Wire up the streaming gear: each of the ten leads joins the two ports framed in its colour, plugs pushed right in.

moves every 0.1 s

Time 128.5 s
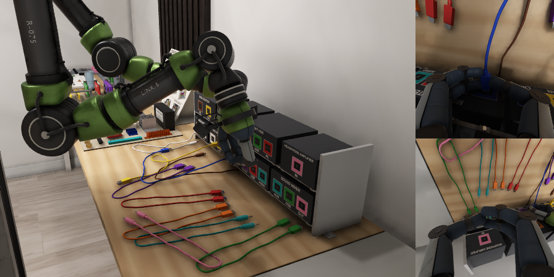C522 R520584429508595531454476586000t500493629i512503630m488503630e429561425 L522619509511598483462520590007t500514626i512489631m488490631e439542516

L513495508
L515495509
L516494509
hold
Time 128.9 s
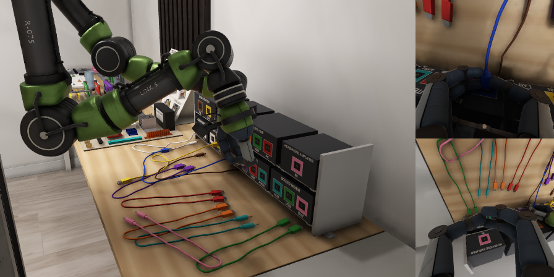C522 R520584429508595531454476586000t500493629i512503630m488503630e429561425 L523619509514598485462520591007t500514626i512489631m488490631e439542516

L515494508
hold
hold
hold
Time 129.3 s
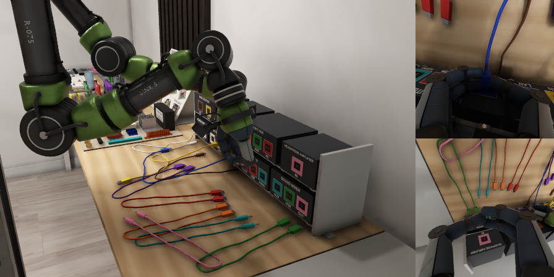C522 R519584429508595531454476586000t500493629i512503630m488503630e429561425 L523619509514598485463519591007t500514626i512489631m488490631e439542516

hold
hold
hold
hold
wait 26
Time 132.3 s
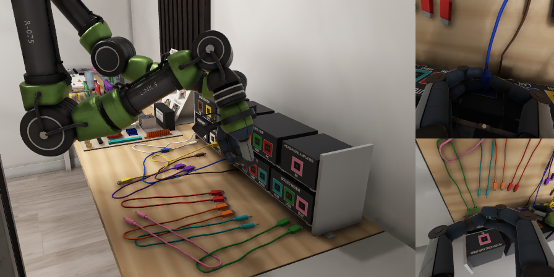C522 R520584429508595531454476586000t500493629i512503630m488503630e429561425 L523619509514598485463519591007t500514626i512489631m488490631e439542516

hold
hold
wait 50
L505496503
L498498499t500484489i500516490m500516490
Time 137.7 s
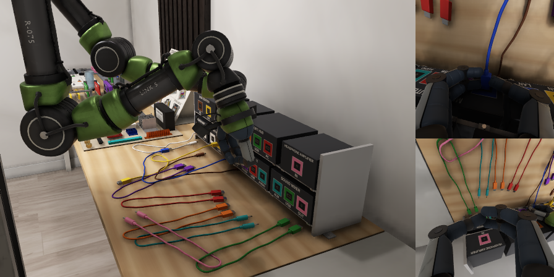C522 R520584429508595531454476586000t500493629i512503630m488503630e429561425 L523619509515598485463519591007t500514626i512490631m488490631e439542516

L496499499t500494497i500506497m500506497
Lt500501500i500499500m500499500
L497499500t500502500i500498500m500498500
Lt500503500i500497500m500497500
